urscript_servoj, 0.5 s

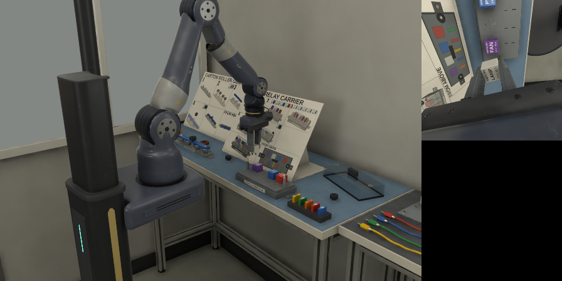R joints 8 32 104 1 45 77, 435 -52 115, -1 1 -100, -100 -7 1, 27. Torso joints 538. Base. Camera -637 -1034 636, 63 71 -32, 74 -67 -3
servoj([0.1444, 0.5520, 1.8102, 0.0159, 0.7871, 1.3476])
rq_move(193)
set_torso([0.538])
set_base([0.000, 0.000, 0.0000])

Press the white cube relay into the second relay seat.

servoj([0.3098, 0.6534, 1.8240, 0.0105, 0.6722, 1.3795])
rq_move(255)
